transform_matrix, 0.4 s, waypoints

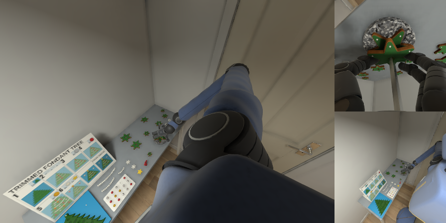R 501 -539 55, 51 -16 -84, 50 85 14, 55, tips 0 -40 167, 15 43 169, -15 32 166. Base. Head -55 43. Camera 100 -79 898, 42 -60 -68, -82 -57 0
matrix: -0.696 0.501 0.514 0.501 0.494 0.854 -0.162 -0.539 -0.520 0.141 -0.842 0.055; gripper: 0.055; thumb: 0.000 -0.040 0.167; index: 0.015 0.043 0.169; middle: -0.015 0.032 0.166
base: 0.000 0.000 0.000
head: -0.966 0.743

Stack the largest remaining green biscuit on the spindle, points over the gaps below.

matrix: -0.697 0.500 0.514 0.501 0.494 0.854 -0.162 -0.538 -0.520 0.141 -0.842 0.055; gripper: 0.062; thumb: 0.000 -0.043 0.173; index: 0.015 0.047 0.177; middle: -0.015 0.037 0.174
